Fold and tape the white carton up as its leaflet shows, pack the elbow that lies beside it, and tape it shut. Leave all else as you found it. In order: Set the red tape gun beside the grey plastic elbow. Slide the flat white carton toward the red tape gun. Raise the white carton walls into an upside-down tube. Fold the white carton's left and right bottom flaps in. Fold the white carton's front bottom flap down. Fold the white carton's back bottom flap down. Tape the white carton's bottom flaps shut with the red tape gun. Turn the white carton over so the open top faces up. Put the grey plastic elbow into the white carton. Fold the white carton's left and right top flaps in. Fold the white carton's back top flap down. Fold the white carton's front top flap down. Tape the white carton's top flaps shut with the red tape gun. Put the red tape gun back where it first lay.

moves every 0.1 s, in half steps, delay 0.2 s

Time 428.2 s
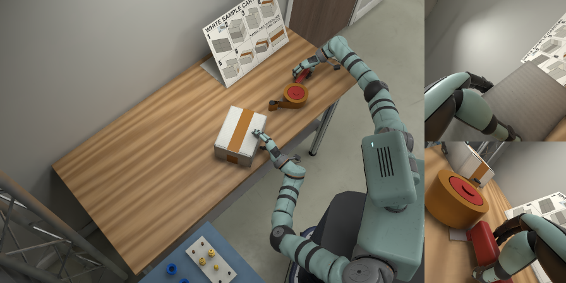C560 R592846531472595489406471482056t511500603i517571606m504565605e653806476 L538838445439545565531589467078t513506605i518416605m503415605e551822339

Rt507510503m500502500 Li500511503
Rt505507501m500501500 Lm500510501
hold
Rt501503500 Li500512502
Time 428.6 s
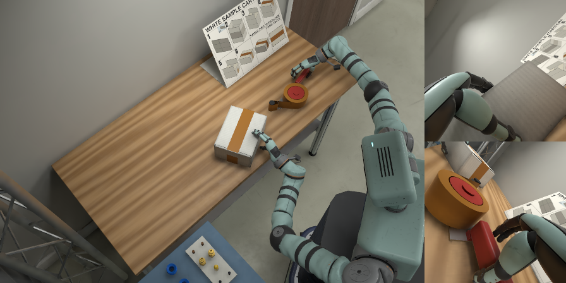C560 R592846531472595489406471482059t511502605i517573606m503573605e653806476 L538838445439545565531589467078t513506605i518415605m503415605e551822339

hold
R500486498501500504500
R500472498503500507500
R501464496
R501464496i501501500m500499500
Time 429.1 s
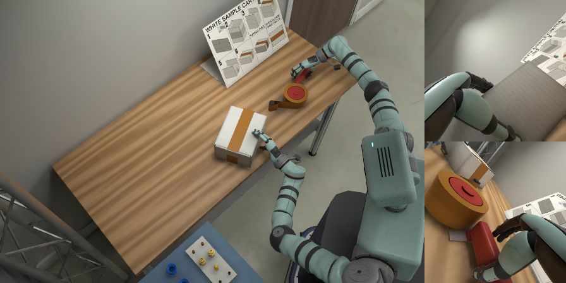C560 R592845531471595489406470482056t513505605i517573606m503573605e653806476 L538838445439545565531589467078t513506605i518415605m503415605e551822339

R499466496496510497500t500502500
R499472494491522493500t500507500i500497500m500498500
R499480492487530490500t500514499i500491499m500495499
R499486492488532488500t501518498i499487499m500493499
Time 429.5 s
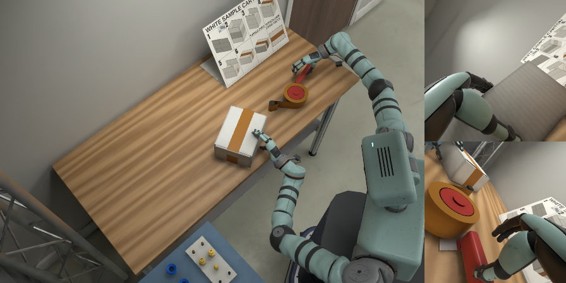C560 R592838531470595490406469485055t513506605i518574606m503573605e657803476 L538838445439545565531589467078t513506605i518415605m503415605e551822339

R499488492488532488500t500495500i500501500m500501500 Lm501510500
R499488492487534490500
R502488490487534490500
R501486492488532488500i500503500
